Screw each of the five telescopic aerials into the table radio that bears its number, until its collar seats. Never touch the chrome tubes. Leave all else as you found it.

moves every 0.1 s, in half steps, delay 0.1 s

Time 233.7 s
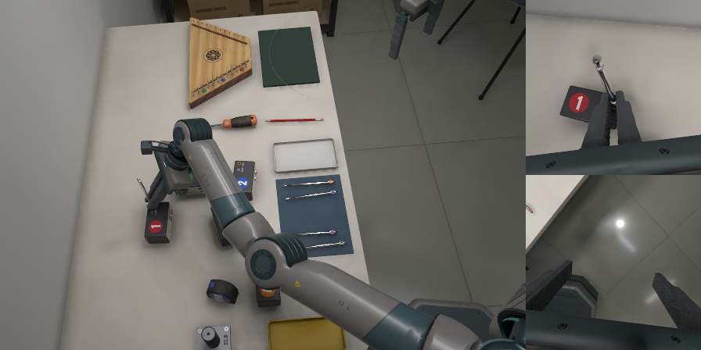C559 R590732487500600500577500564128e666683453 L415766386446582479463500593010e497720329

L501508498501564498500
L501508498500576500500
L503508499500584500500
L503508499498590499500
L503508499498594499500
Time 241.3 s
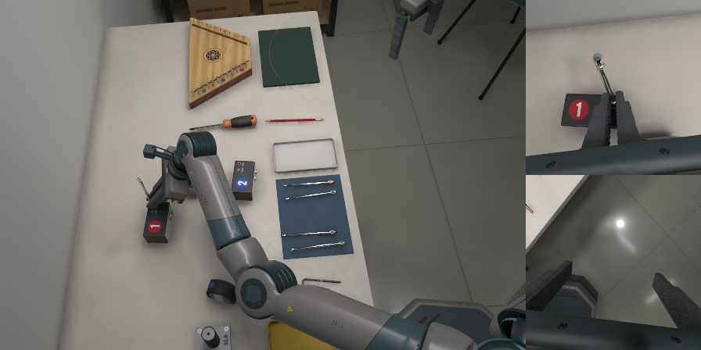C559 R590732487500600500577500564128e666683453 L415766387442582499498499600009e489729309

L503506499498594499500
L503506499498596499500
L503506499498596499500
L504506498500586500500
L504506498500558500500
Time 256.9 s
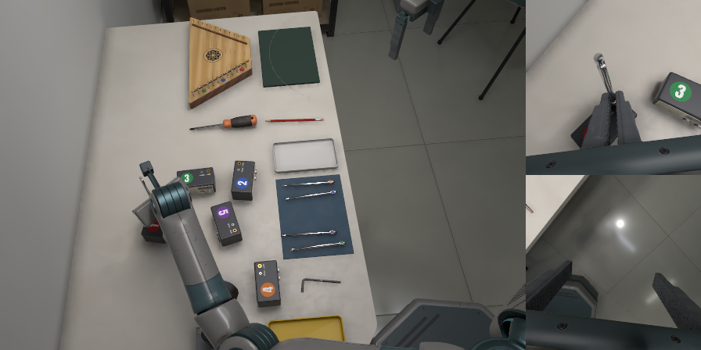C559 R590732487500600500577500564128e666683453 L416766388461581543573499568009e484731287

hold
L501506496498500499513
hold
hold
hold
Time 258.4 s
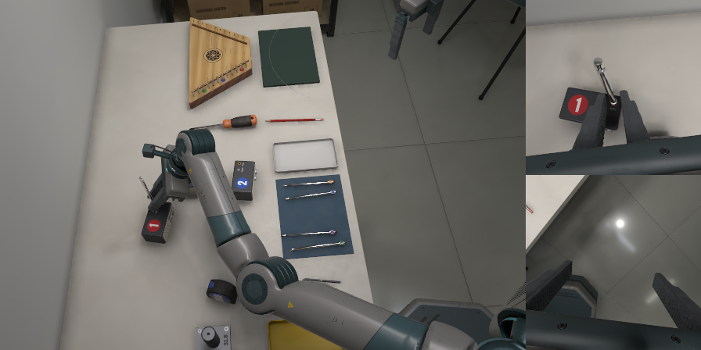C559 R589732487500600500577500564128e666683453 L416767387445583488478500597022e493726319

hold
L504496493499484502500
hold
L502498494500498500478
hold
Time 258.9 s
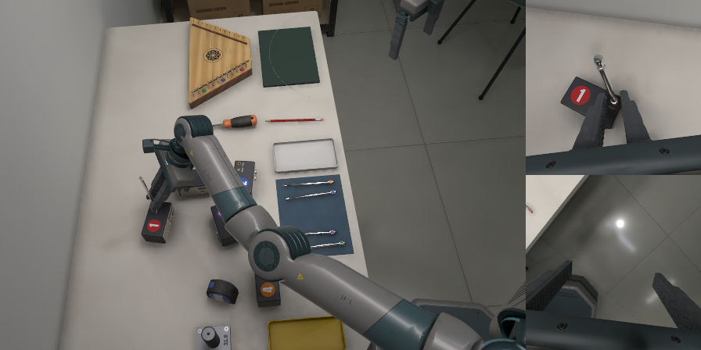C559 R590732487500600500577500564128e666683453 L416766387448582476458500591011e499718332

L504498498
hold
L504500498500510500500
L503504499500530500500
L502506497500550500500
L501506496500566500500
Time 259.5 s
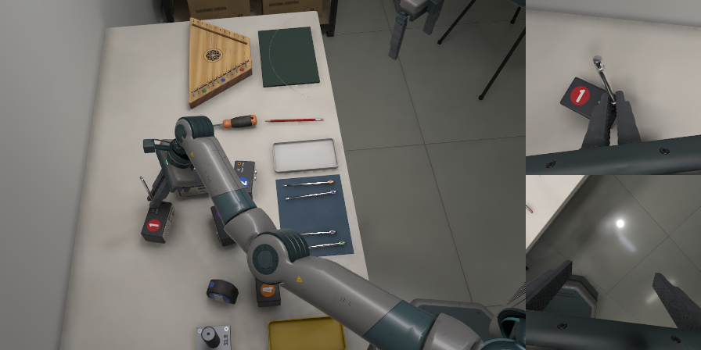C559 R590732487500600500577500564128e666683453 L416766387446582480466500594009e496723325

L501506496501578498500
L501506496499586497500
L501506496498594499500
L501506496498600499500
L502506497498602499500
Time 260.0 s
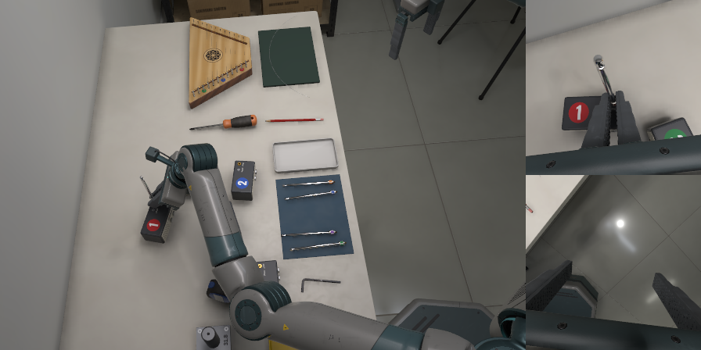C559 R590732487500600500577500564128e666683453 L416766388443582510517499599009e488731305

L502506497498600499500
L501506496500582500500
L501506496500552500500
hold
L500506493497508501500
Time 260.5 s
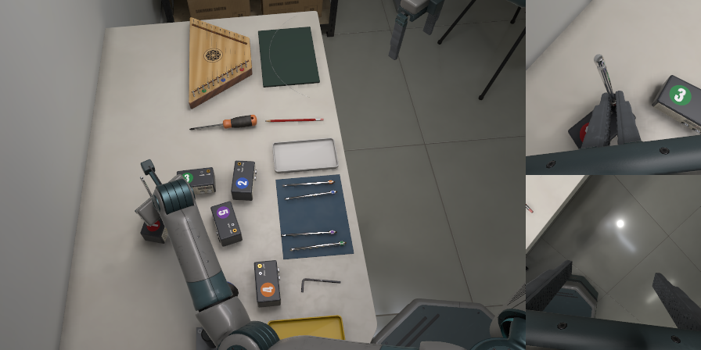C559 R590732486500600500577500564128e666683453 L417766389461581543573499569009e484731287

hold
hold
L500506493497500501513
hold
hold
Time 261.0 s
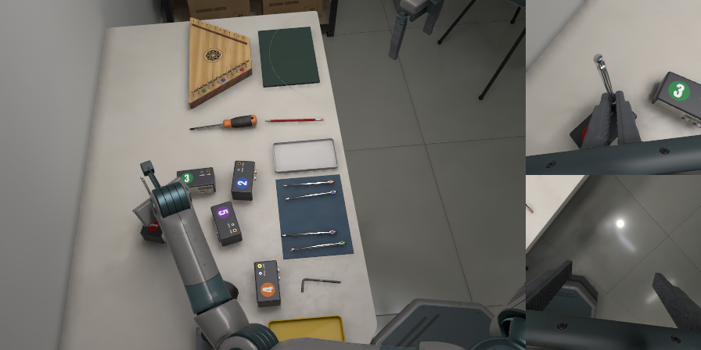C559 R590732487500600500577500564128e666683453 L417766389461581543574499567009e483731287

hold
L501496498500494500500
L503494499500464500500
L504490501500430500500e516508566
L504490501500402500500
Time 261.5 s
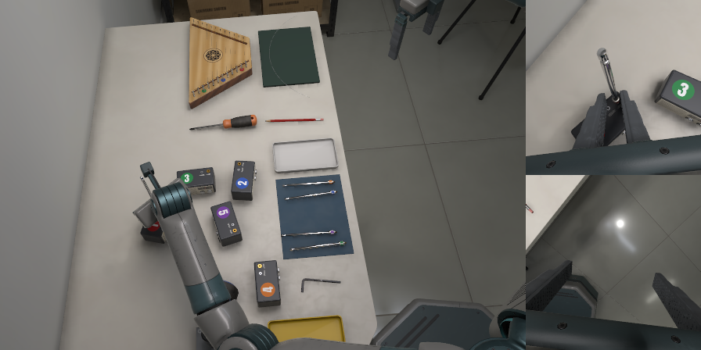C559 R589732486500600500577500564128e666683453 L416767387459582540570500571022e484731287

L503490499500388500500
L502492497499382502500
L502492497499380502500
L503494495499394502500
L506494494498412503500
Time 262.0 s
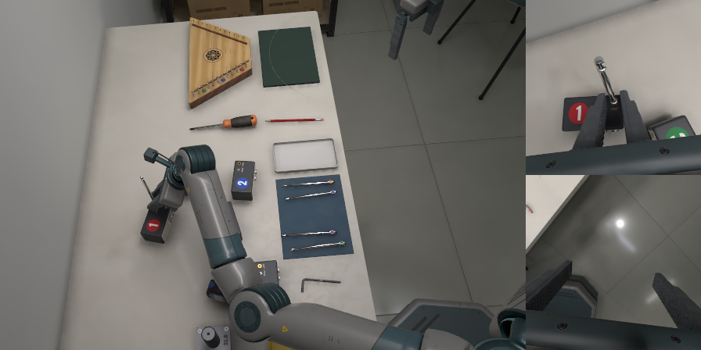C559 R589732487500600500577500564128e666683453 L416767388444583503504499600022e490729310

L506494492498430503500
L507494493498454503500
hold
L503496495
L502498494500498500478
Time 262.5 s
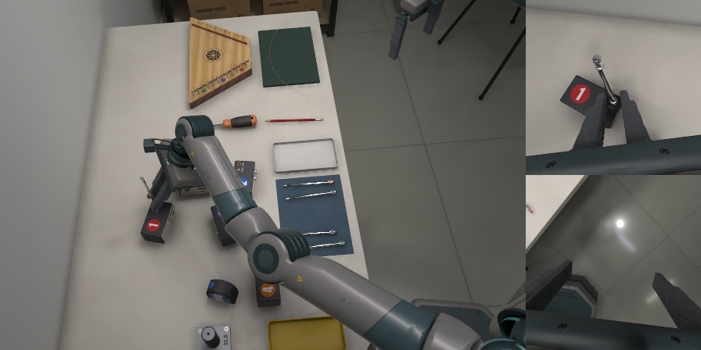C559 R590732487500600500577500564128e666683453 L417766387448582476459500591022e499718332

hold
hold
L502498497
L502500497500504500500
L501504498500520500500
L501506498500542500500
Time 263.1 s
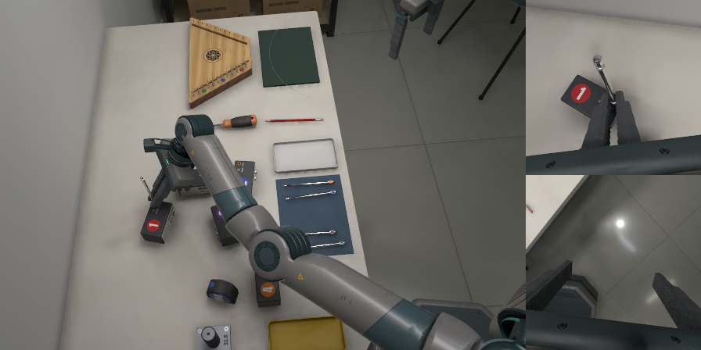C559 R590732487500600500577500564128e666683453 L417766387448582476458500591009e499718332

L501508498501562498500
L499508497501574498500
L501508498501584498500
L501508498498592499500
L501508498498598499500
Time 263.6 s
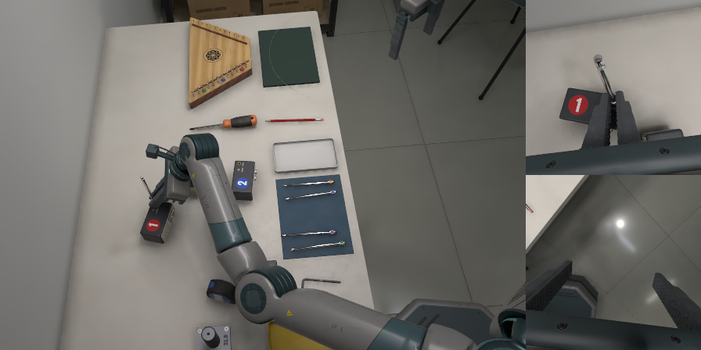C559 R590732486500600500577500564128e666683453 L417766388443582500498499600009e491729313

L501508498498602499500
L501508498497602501500
L502508497497592501500
L502506497499564502500
hold
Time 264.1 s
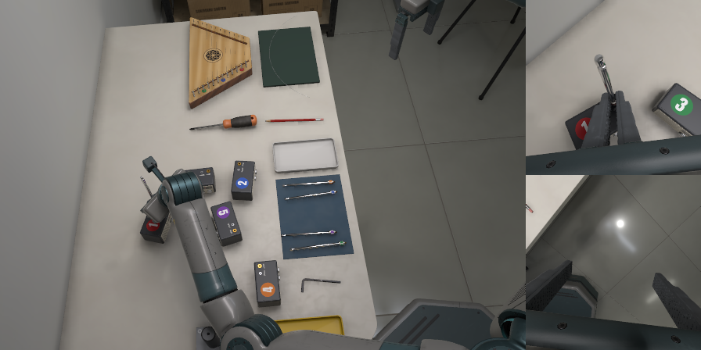C559 R590732486500600500577500564128e666683453 L417766388456582537563499578009e484732290

L501506496497514501500
hold
hold
hold
L501506496498500499513
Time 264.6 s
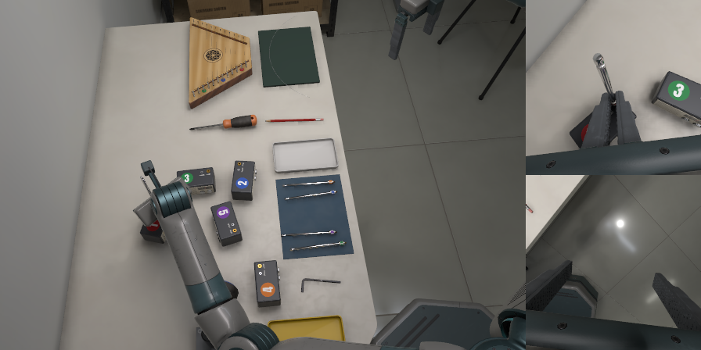C559 R590732487500600500577500564128e665683453 L417766389461581543574500567009e484731287

hold
hold
hold
L502496497500498500500
L503494499500476500500
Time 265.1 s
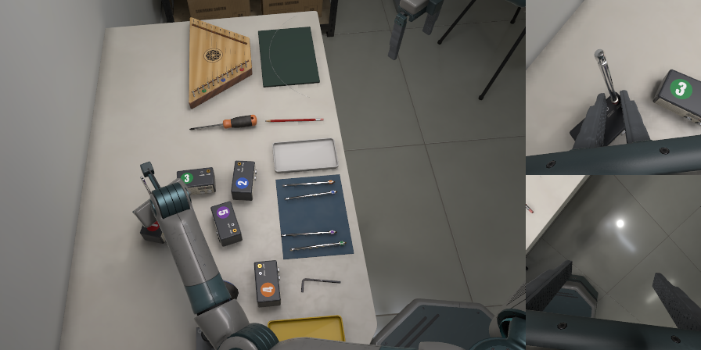C559 R589732486500600500577500564128e665683453 L417767388462582543574500567022e484732287

L503492499500442500500
L503490499500412500500
L503492499499392502500
L502492497499384502500
L502492497499380502500
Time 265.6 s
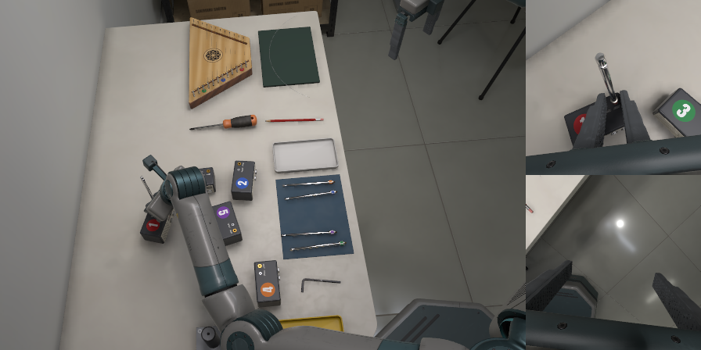C559 R590732486500600500577500564128e666683453 L417767388449583524542499591022e486732296

L502494494499388502500
L504494493498406503500
L507494493498422503500
L507494493498446503500
L506494494499468502500
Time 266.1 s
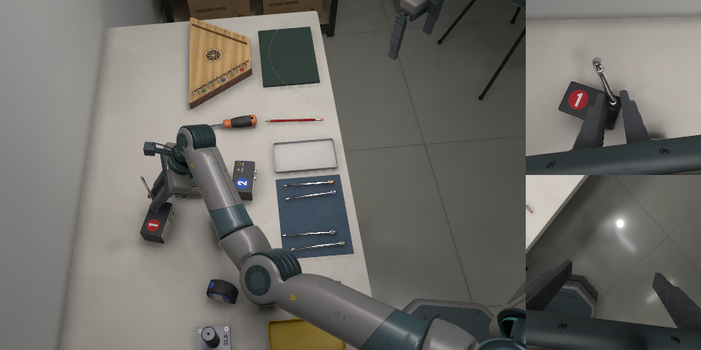C559 R589732487500600500577500564128e666683453 L416767388446583484471500596022e495723325

hold
L503498495500496500478
hold
L502498497500500500500
hold
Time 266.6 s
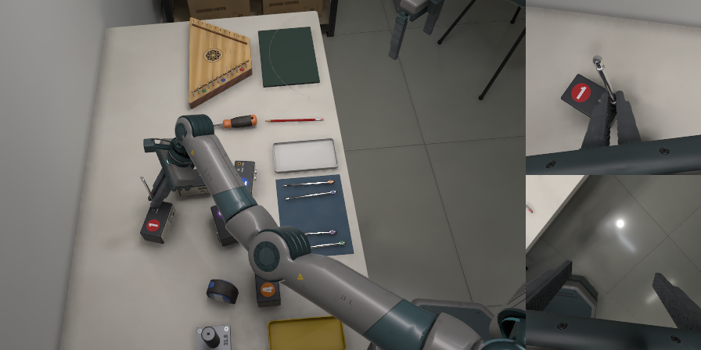C559 R590732487500600500577500564128e666683453 L417766387448582476458500591009e499718332

hold
L502502497500512500500
L501506498500530500500
L502508497500550500500
L501508496500562500500
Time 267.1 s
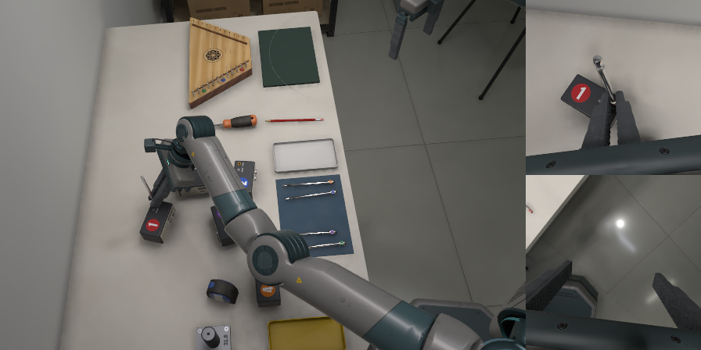C559 R590732487500600500577500564128e666683453 L417766388447582479463500593009e498720329

L501508496500572500500
L501508496498580499500
L501508496498582499500
L501508496498580499500
L501506496497570498500
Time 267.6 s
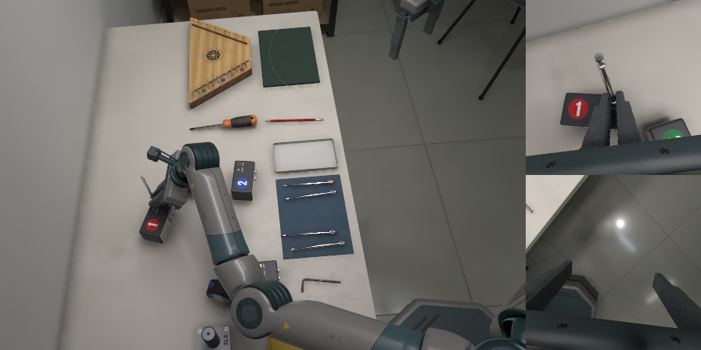C559 R590732487500600500577500564128e666683453 L417766388442581508513499599010e489731306

L501506496497560498500
L501506496498542499500
R501498498 L501506496498526499500
hold
hold
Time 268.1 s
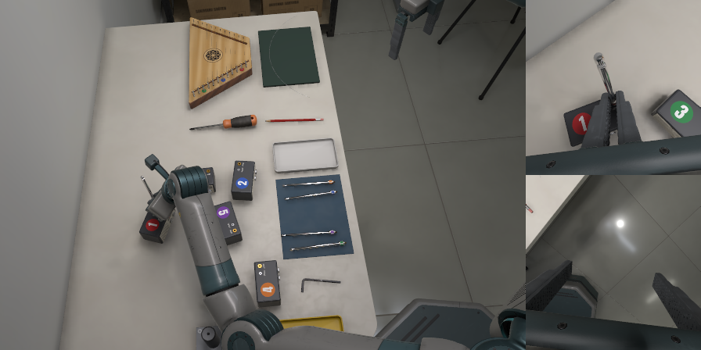C559 R590732487500600500577500564128e666683453 L417766388450582530550499586009e485732293

R501498498
L499506494
L499504494
L499500497498498499500
L501496498498492499500
L501496498500482500500
L501496498500474500500
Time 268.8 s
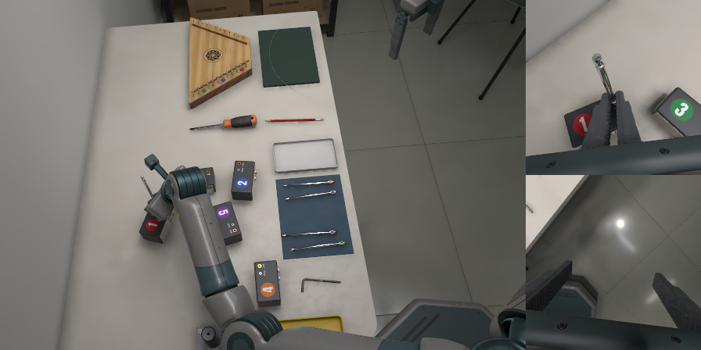C559 R590732487500600500577500564128e666683453 L417766388450582529550500586009e485732294

L501496498500468500500
L501496498500470500500
L503498499500478500500
R501498498
L503500499
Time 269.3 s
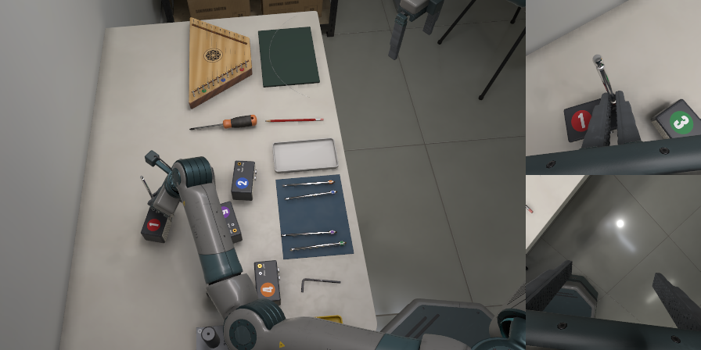C559 R590732487500600500577500564128e666683453 L417766388446582519533500594009e487731299

hold
hold
L501498498
L501496498500498500500
L501496498500484500500
L501496496502466501500
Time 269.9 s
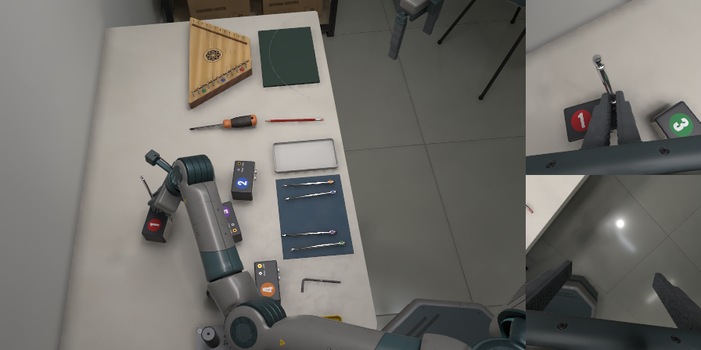C559 R589732487500600500577500564128e666683453 L417766388446582517531500595009e487731300

L501496496500454500500
L501496496500448500500
L501496496500448500500
R502498497 L502496497502450501500
L502500497502464501500
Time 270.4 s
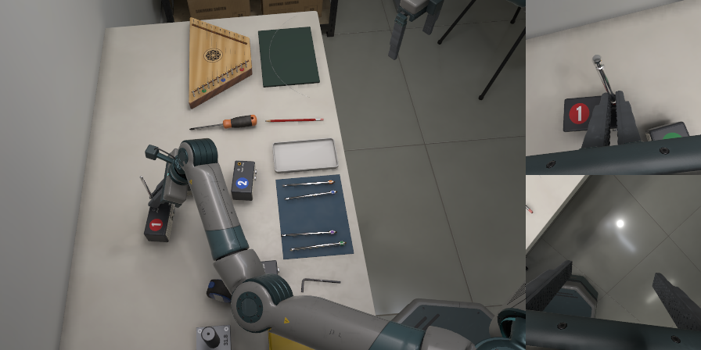C559 R589732487500600500577500564128e666683453 L416766388443582499499500600009e490729311

L504506498
L504506498500500500500
L504506498500514500500
L504506498500524500500
L504506498500530500500
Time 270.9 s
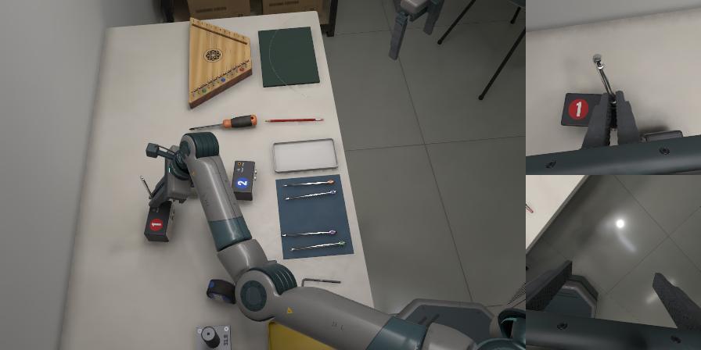C559 R590732486500600500577500564128e666683453 L417766388442582495492500600009e492727316

hold
L504506498499514497500
hold
hold
L504506498
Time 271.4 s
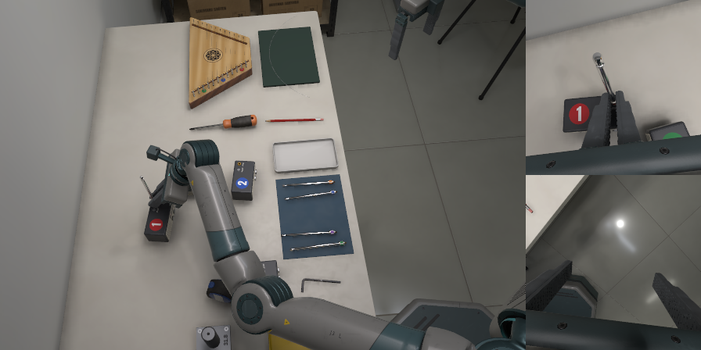C559 R590732487500600500577500564128e666683453 L417766388442581502503500600009e490730310

hold
L504506498499502497515
hold
hold
hold
hold
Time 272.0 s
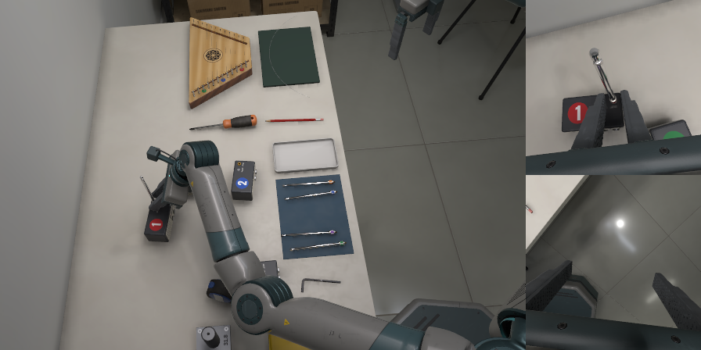C559 R589732487500600500577500564128e666683453 L417768388443582502504500600024e490730310

hold
hold
R501498498
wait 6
L501492498502500501497
L501488498502500501476
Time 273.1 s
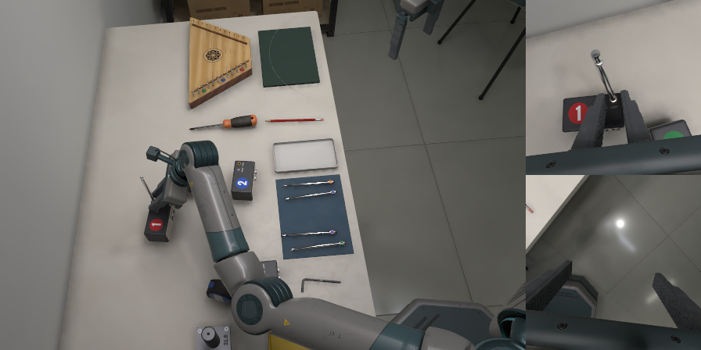C559 R590732487500600500577500564128e666683453 L417767388443582502504500600021e490730310

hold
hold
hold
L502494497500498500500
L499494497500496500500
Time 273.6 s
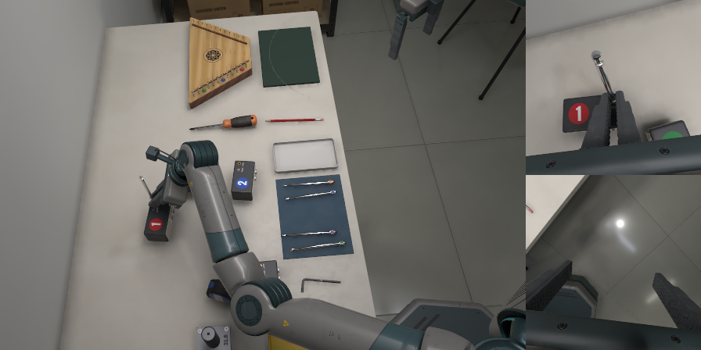C559 R590732487500600500577500564128e666683453 L417766388443582503504499600009e490730310

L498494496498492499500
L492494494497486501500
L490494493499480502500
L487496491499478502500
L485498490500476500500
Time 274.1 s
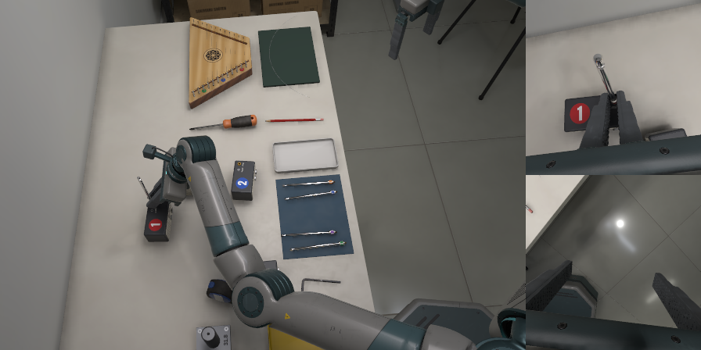C559 R590732487500600500577500564128e666683453 L415766387443582498496500600012e491728313

L483498489500476500500
L484498487500476500500
L488498489500478500500
L492498490500482500500
L496500492
